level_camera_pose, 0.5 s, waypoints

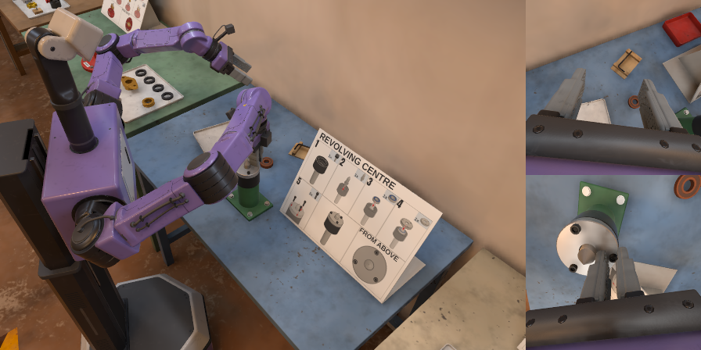R -31 906 963, 0 100 0, 46 0 89, 13. L -61 781 1237, 76 65 4, 6 0 -100, 68. Base. Camera 1883, -1 71 70, 100 1 0
R492727491500600500546500589013 L485695559576565504506500400068 B500500500

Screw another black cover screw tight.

R492727491500600500458500591013
